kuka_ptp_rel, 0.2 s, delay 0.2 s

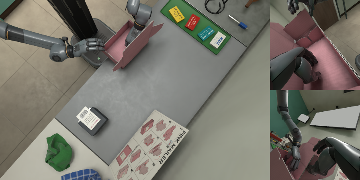R joints -28 51 -28 116 0 33 26, 401 -150 160, 57 63 -53, 36 39 85, 51, tips 17 14 124, 27 81 125, 6 81 125, -16 81 121. L joints 46 46 -78 101 71 -35 -23, 476 20 19, 1 0 -100, -14 99 0, 29, tips 18 -25 123, 26 -70 124, 6 -71 124, -15 -72 121. Torso joints 805. Base. Camera 767 -300 1011, -8 11 -99, 77 64 1

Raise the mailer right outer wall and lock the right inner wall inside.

R: PTP_REL {A1 -0.12, A2 -0.53, A3 -0.60, A4 -7.84, A5 1.15, A6 10.85, A7 -1.25}
R: GRIP(47.5)
R: SET_thumb({thumb_x -0.3, thumb_y 3.5, thumb_z 0.0})
R: SET_index({index_x 0.0, index_y -2.0, index_z 0.0})
R: SET_ring({ring_x 0.3, ring_y -2.5, ring_z 0.0})
L: PTP_REL {A1 -0.05, A2 0.13, A3 0.01, A4 0.09, A5 0.08, A6 0.07, A7 -0.11}
L: GRIP(32.1)
